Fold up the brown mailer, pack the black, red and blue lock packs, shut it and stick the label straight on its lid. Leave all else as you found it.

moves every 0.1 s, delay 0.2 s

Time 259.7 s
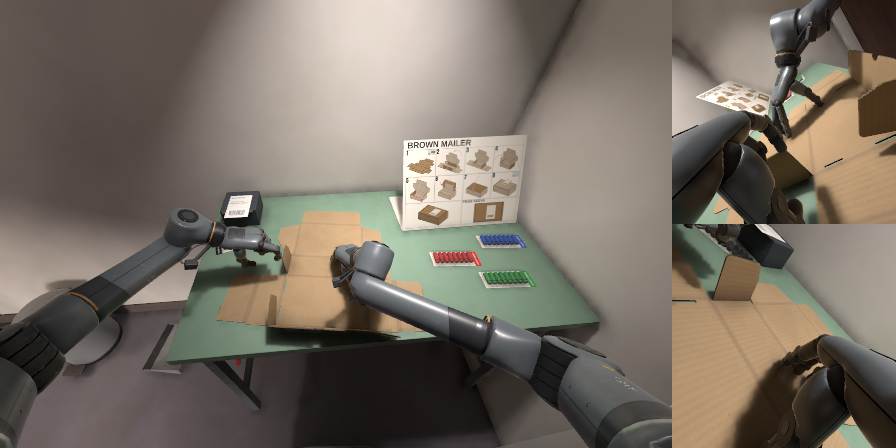C545 R505660363499600504458496591096t517489622i529606623m506607625r482607621e586608283 L448647363531595507407532482036t517489612i527418614m506456575r487460567e395592279 E499545

L462504476498505511500
L467512479498504509500
L478526485498503506500
L488533492498502504500
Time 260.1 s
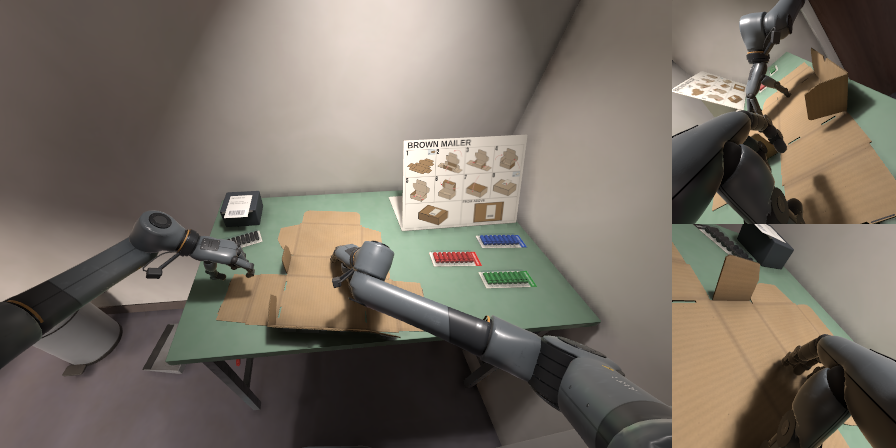C545 R504660363499600504458496591096t517489622i529606623m506607625r482607621e586608283 L431648351515599503402516488036t517489612i527418614m506456575r487460567e385584270 E499545

Rm500499500 L496528498
L499520502
Rt502504501 L500515502
L500510502
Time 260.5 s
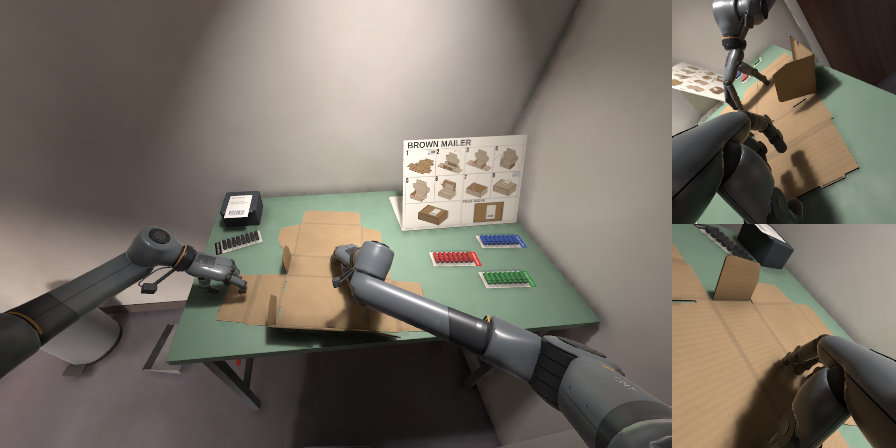C545 R504660363499600503458496591096t517489622i529606623m506607624r482607621e586608283 L427660347511599501401511490036t517489612i527418614m506456575r487460567e385586268 E499545

L500508501
Rm500499501 L501505502
L501505501t499500501
hold
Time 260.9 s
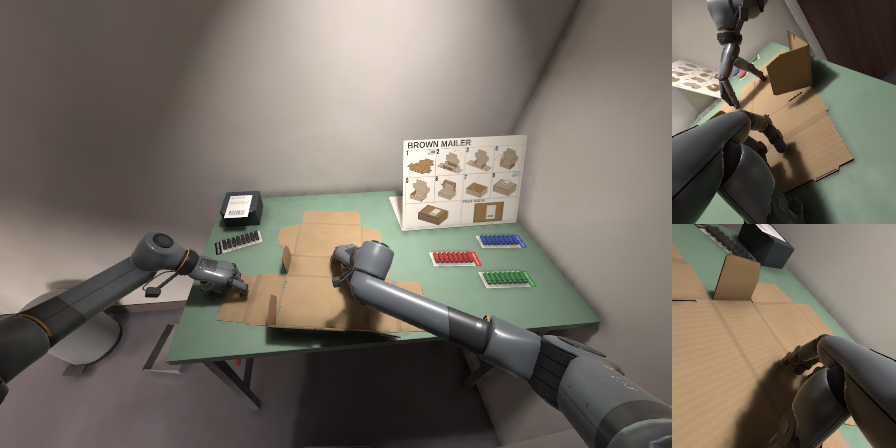C545 R504660363499600503458497591096t517489622i529606623m506607624r482607621e586608283 L427663348511599501401511490035t518489612i527418614m506456575r487460567e387588269 E499545

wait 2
L500505502
Lt499501502
Rm500498501 Lt499501502
hold
L502504502
L504503502
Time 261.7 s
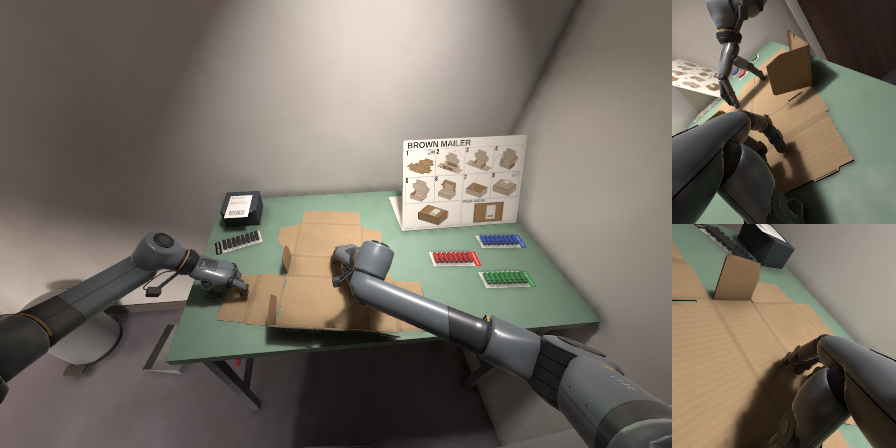C545 R504660363499600503458497591096t517489622i529606623m506608624r482607621e586608283 L427663348510599501401510490035t517489613i527418614m506456575r487460567e387588270 E499545

L507503502
Rm500498502 L509504502
L510504502
L509504501
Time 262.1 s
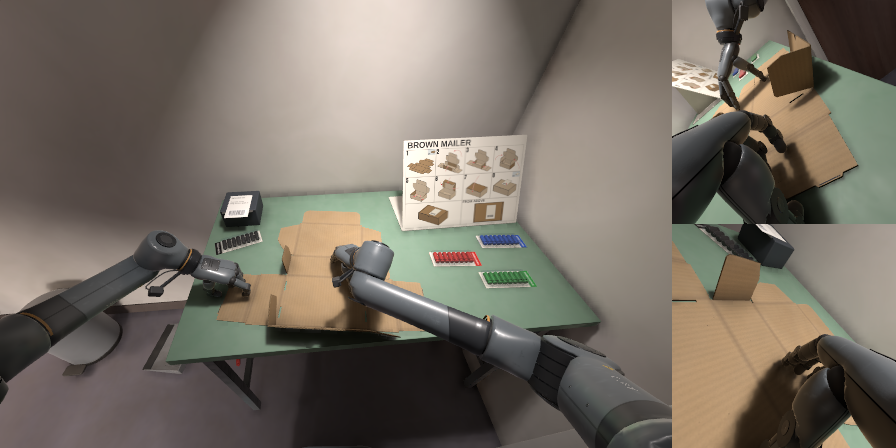C545 R505660363499600503458496591096t517489622i529606623m506608624r482607621e586608283 L429663348510599501401510490037t517491613i527418614m506456575r487460567e387588270 E499545

Rm500498501 L506503501t500498500
L503501502
L502499502t501498500
Rm500498500 L502497502t501498500
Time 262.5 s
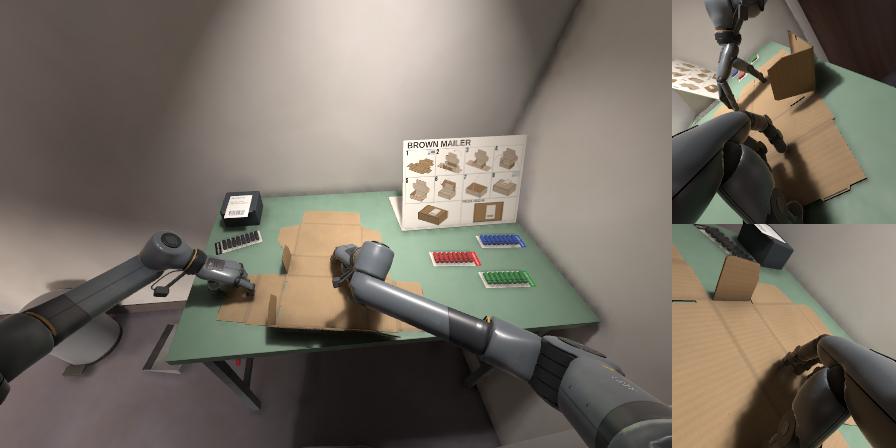C545 R504660363499600504458496591096t517489622i529606623m506607625r482607621e586608283 L431663348510600501401510490037t516491613i527418614m506456575r487460567e387588270 E499545

L501498502
L501499502500500500500
Lt501497499
hold
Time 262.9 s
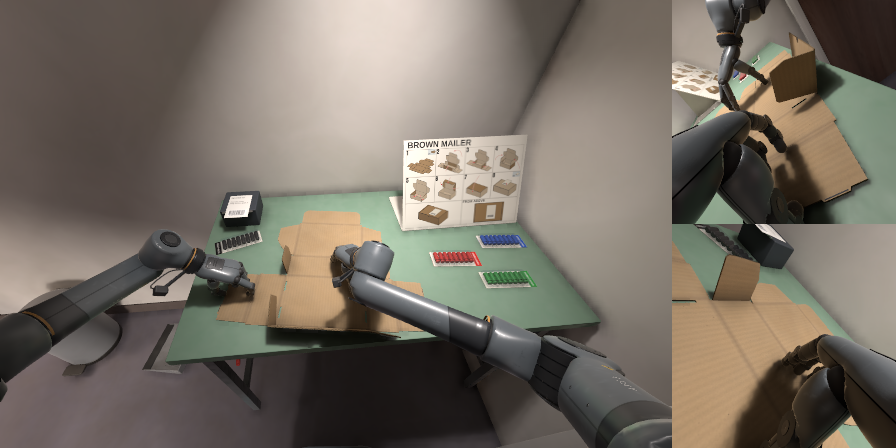C545 R505660363499600504458496591096t517489622i529606623m506607624r482607621e586608283 L432662348510599501401511490037t516491614i527418614m506456575r487460567e387588270 E499545

hold
L503500502t501497499
L504500502500500499500
Rt502504501 L504497501500500494500t502497499
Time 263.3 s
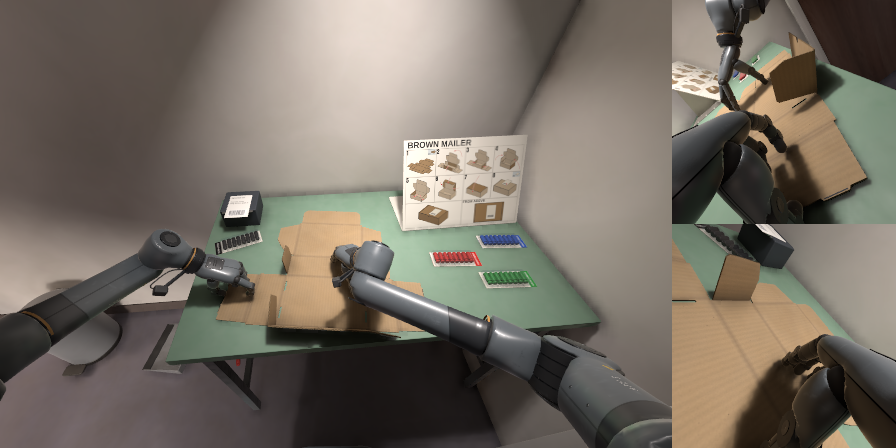C545 R505660363499600504458496591096t517489622i529606623m506607624r482607621e586608283 L431661348510599501401510490036t517490613i527418614m506456575r487460567e387587269 E499545

L503494501500500489500
L503492501501500488500t502496498
L504490502501500488500t501495498
L505489501500500488500t501495498
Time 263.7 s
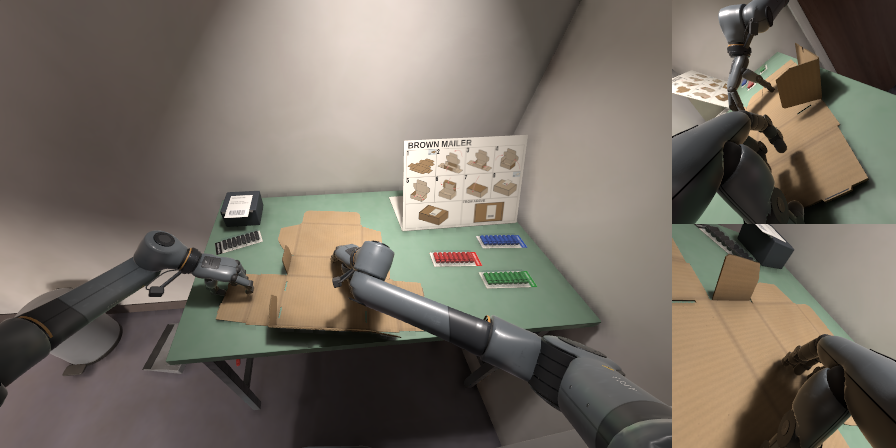C545 R505660363499600504458496591096t517488622i529606623m506607624r482607621e586608283 L432659348520598502403520490037t517491614i527418614m506456575r487460567e387589268 E499545

L507490501500500489500
L508491502501501491500t501495498
Rm500499502 L509492502501501492500
Rt503504501 L510493502500500494500
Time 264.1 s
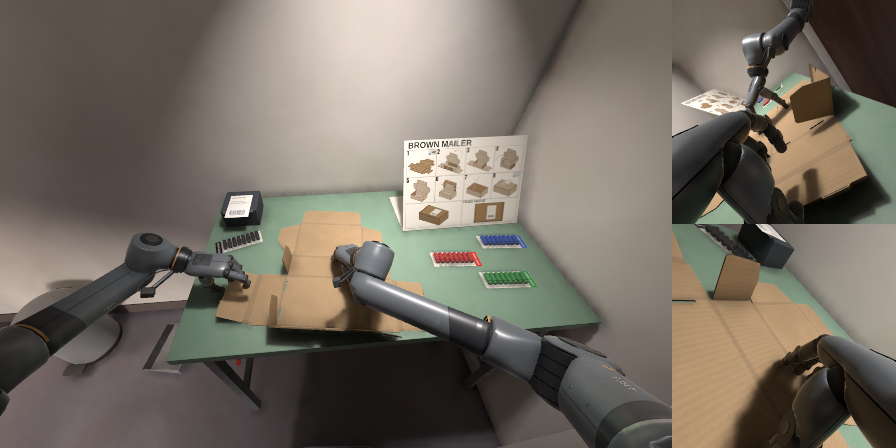C545 R505660363499600504458496591096t517488622i529606623m506607624r482607621e587608283 L432654348535594504407535491037t518491613i527418614m506456575r487460567e388591267 E499545

L511494502t500495499
Rm500499501 L512496502t499495499
L512497502
L512497502
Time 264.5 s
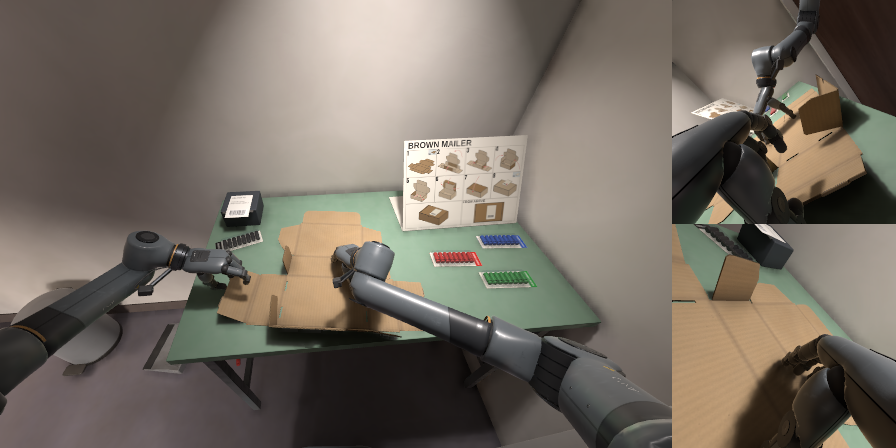C545 R505660363499600504458496591096t516489622i529606623m506607625r482607621e587608283 L434649348539592505409540491036t518489612i527418614m506456575r487460567e387591266 E499545

Rm500499500 L512498502t499496501
Rt504504501 Lt498497501
L505504502
Lt498498502
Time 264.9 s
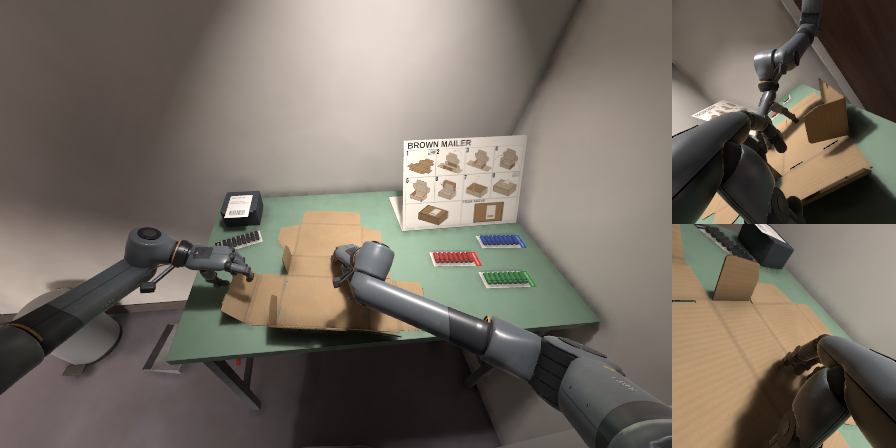C545 R505660363499600504458496591096t517489622i529606623m506607625r482607621e586608283 L437646348540592504409540491034t518488611i527418614m506456575r487460567e386590266 E499545

hold
Lt498498502
L499509503499500501500t498497502
L488517504499500505500t498496502
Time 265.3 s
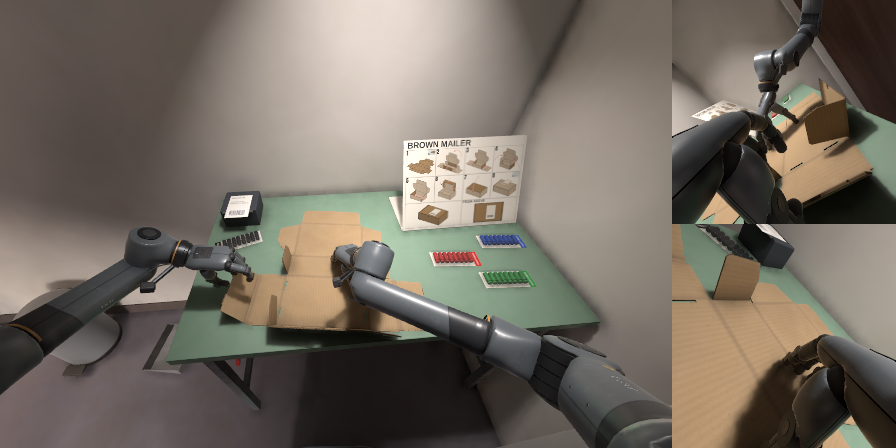C545 R505660363499600504458496591096t517489622i529606623m506607624r482607621e586608283 L437646347540592504409540491036t518490612i527418614m506456575r487460567e386590266 E499545

Rm500498501 L481526504499500508500
L481532504499500508500
Rt504504501 L485532503499500506500t501501499
L493521502500500503500t501503499
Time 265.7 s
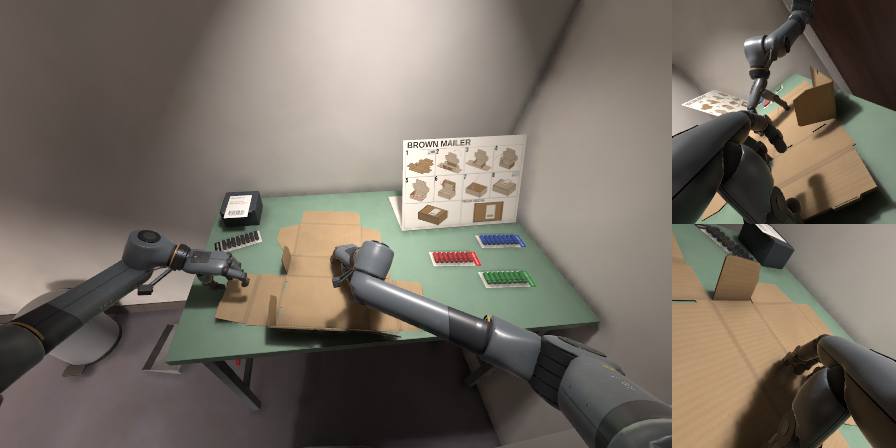C545 R504660363499600503458496591096t517489622i529606623m506607624r482607621e586608283 L430654348531595503406531490033t516487614i527418614m506456575r487460567e386589266 E499545

R502514499 L500511501t501503499
L506504501500500498500
L510501501500500496500
R502514499 L513501502500500497500
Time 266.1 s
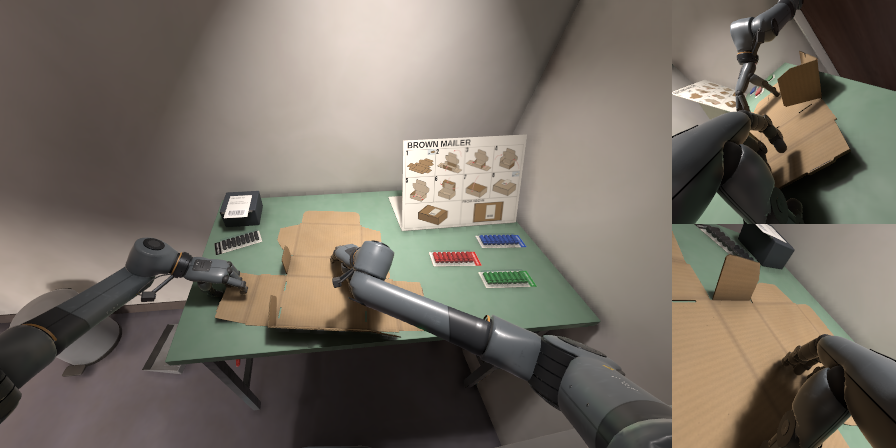C545 R504660363499600504458496591096t517489622i529606623m506607624r482607621e586608283 L428661348528596503405528490035t517489613i527418614m506456575r487460567e389592268 E499545

L512498502500500498500t501500500
L508490502500500498500
L508479502500500496500
L512469501500500495500e494496493
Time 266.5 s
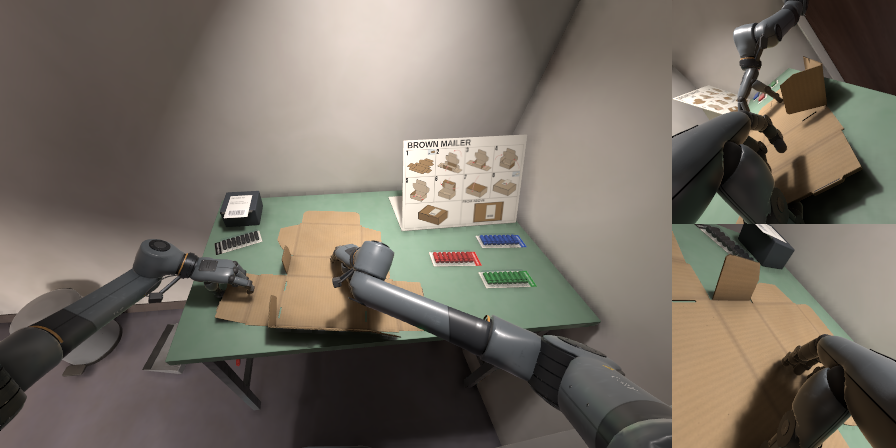C545 R504660363499600504458496591096t517488622i529606623m506607625r482607621e586608283 L433660347532595503406532491036t517489613i527418614m506456575r487460567e389593268 E499545

L519464501501500493500e494497492
L526467500501500490500
L530472500500500488500t499500500
L532480500500500486500
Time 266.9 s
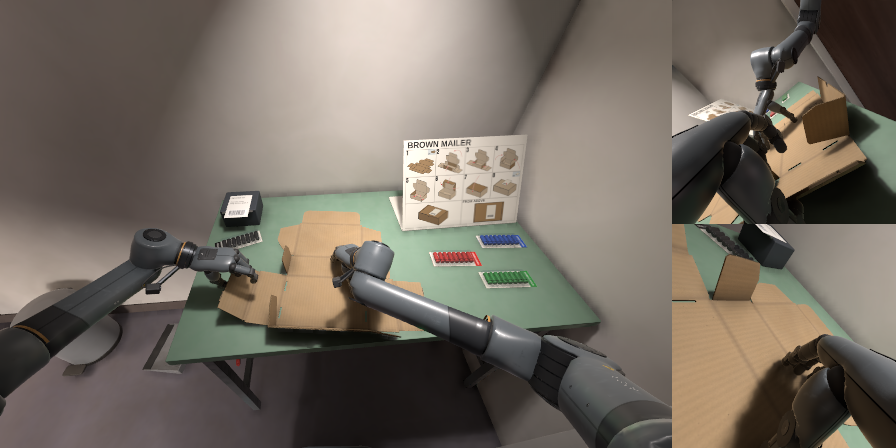C545 R505660363499600504458496591096t517488621i529606623m506607625r482607621e586608283 L440645347540591505409541491036t518490613i527418614m506456575r487460567e387591265 E499545

L532486500501500484500
L530493500501500483500t500499500
L528497501501500484500
L526499501501500485500
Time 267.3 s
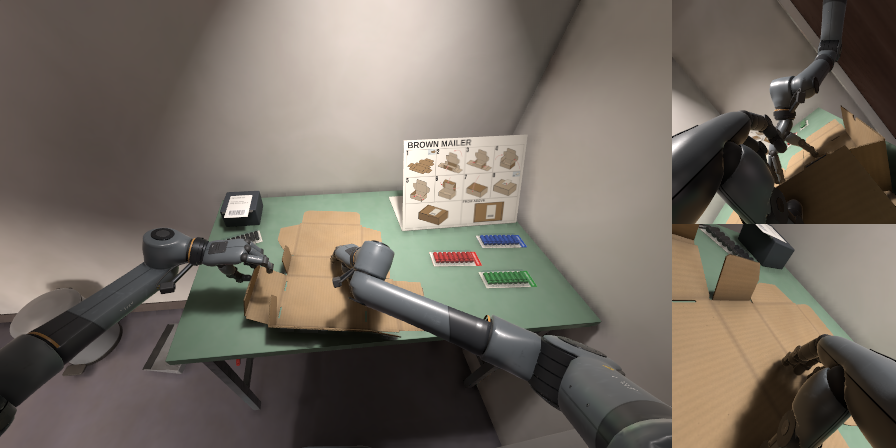C545 R505660363499600504458496591096t517488621i529606623m506607625r482607621e586608283 L454636346559581506420559492036t516490613i527418614m506456575r487460567e388595264 E499545

Rm500499501 L524501500501500486500
L524503500501500488500
L522504501501500491500
L513504502
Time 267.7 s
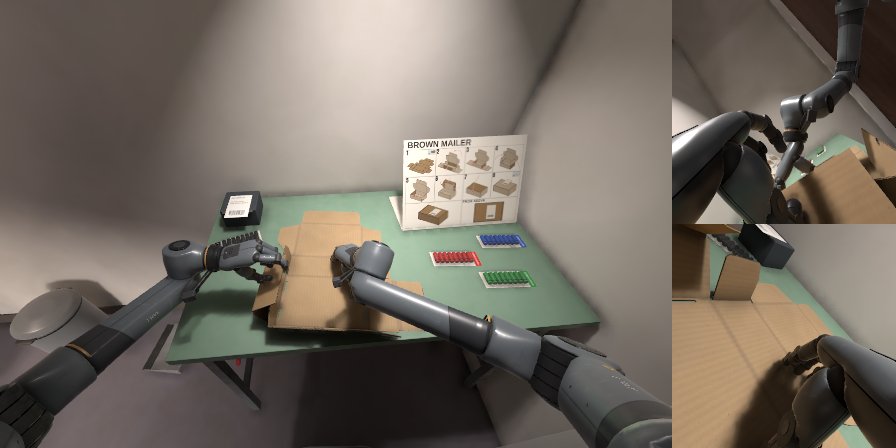C545 R505660363499600504458496591096t517488621i529606623m506607625r482607621e586608283 L466634346575566507434575494035t517489613i527418614m506456575r487460567e395603263 E499545

Rt503504501 L500504502500500501500
L485504503499500505500t500502500
L474504504499500507500
L468505504499500508500
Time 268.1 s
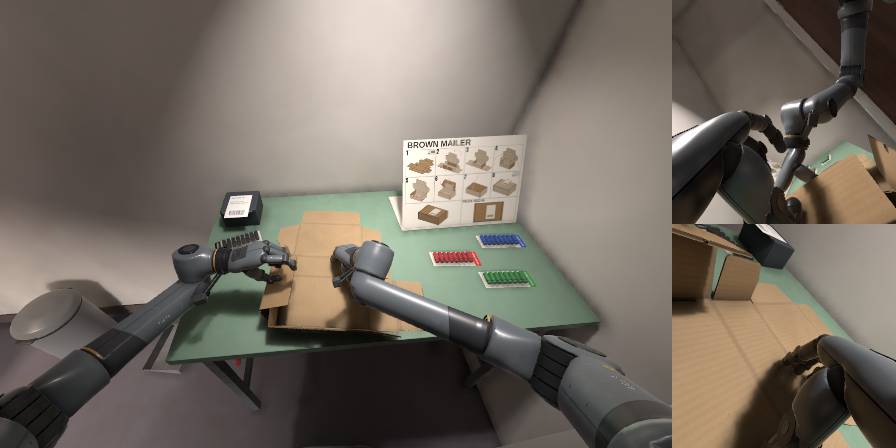C545 R504660363499600504458496591096t517489622i529606623m506607625r482607621e586608283 L469634346577564508437577495034t517488613i527418614m506456575r487460567e397606263 E499545

L464505505499500508500
L462504505499500507500t501503501
L461502505499500505500
L461500505499500504500
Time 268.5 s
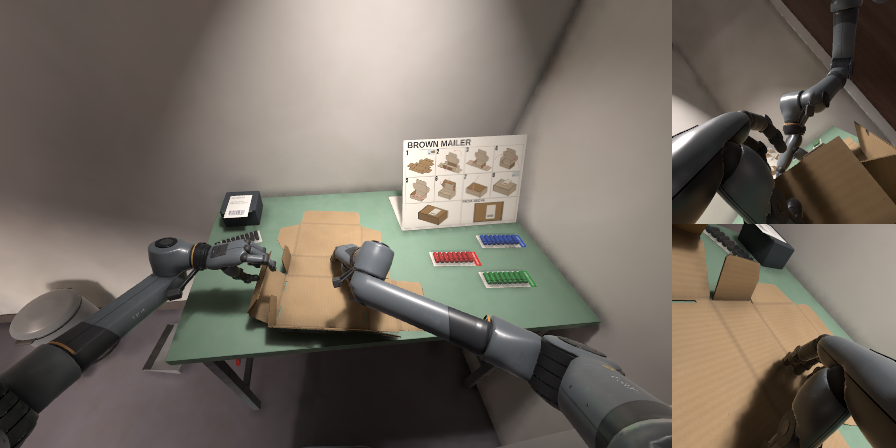C545 R504660363499600504458496591096t517488622i529606623m506607625r482607621e586608283 L454635346569572507428569493036t517489613i527418614m506456575r487460567e392600263 E499545

L464493504499500505500t500499500
L473480504499500507500
L484475504499500508500
L494486503
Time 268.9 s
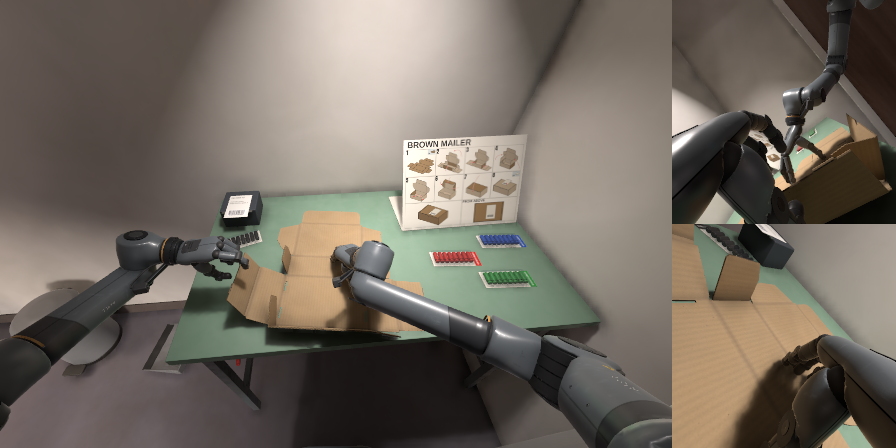C545 R505660363499600504458496591096t517488621i529606623m506607625r482607621e586608283 L438633347563577506423563492037t518490613i527418614m506456575r487460567e388594263 E499545

hold
hold
hold
hold
L500501502
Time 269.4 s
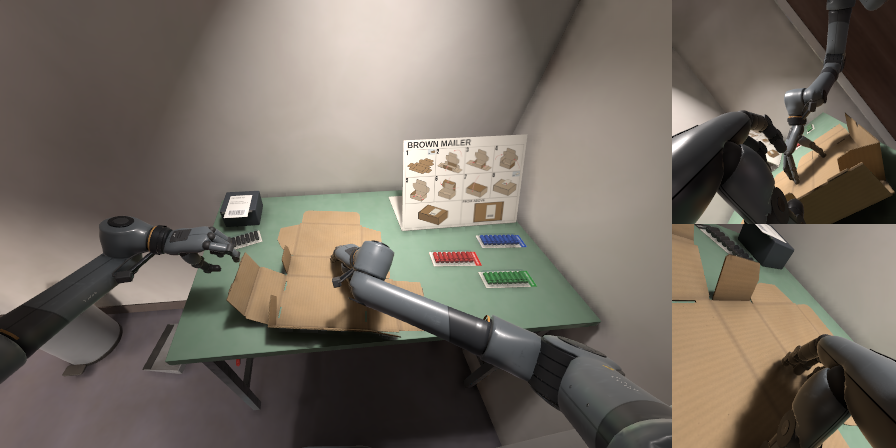C545 R504660363499600504458496591096t517488621i529606623m506607625r482607621e586608283 L435627347558581506419559492036t518490613i527418614m506456575r487460567e384588262 E499545

hold
hold
hold
hold
hold
hold
hold
hold
hold
Rm500499500
hold
R502514499
Rm500500501
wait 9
Li500499501
Lt499503504i500494506m500499509r500501504
Rt504504501 Lt499511509i501486510m500491529r501501521
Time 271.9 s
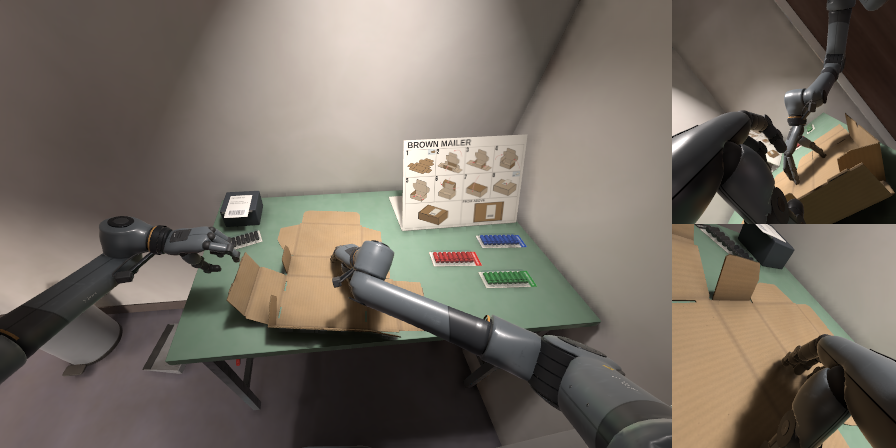C545 R504660363499600504458496591096t517488621i529606623m506607624r482607621e586608283 L435627347559581506420559492036t518490613i527418614m506456575r487460567e384588262 E499545

Rm500500501 Lt499519508i502481507m500465545r499477547
Lt500517504m500446537r496442548
Lm500453518r495441529
Li500498500m500470503r497461507
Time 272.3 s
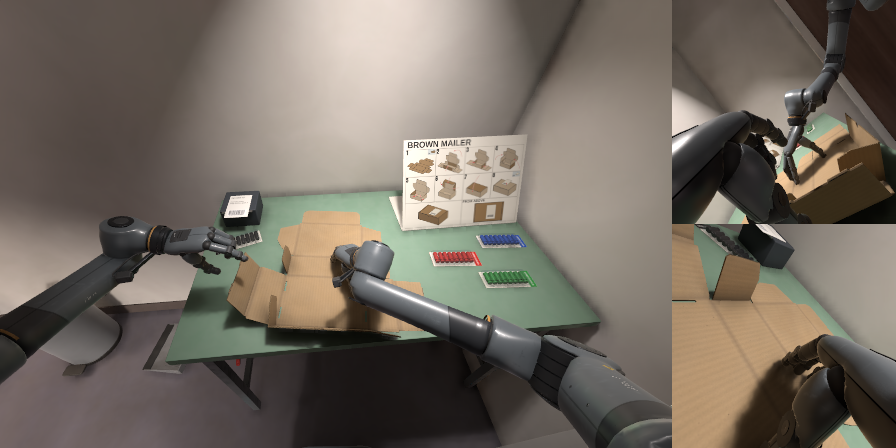C545 R504660363499600504458496591096t517488621i529606623m506607624r482607621e586608283 L435627347559581506420559492071t516505622i529399624m506436616r487451605e384588262 E499545

Lt500503500i500498500m500486500r498482499
Li500498500r499491499
hold
Lr500498499
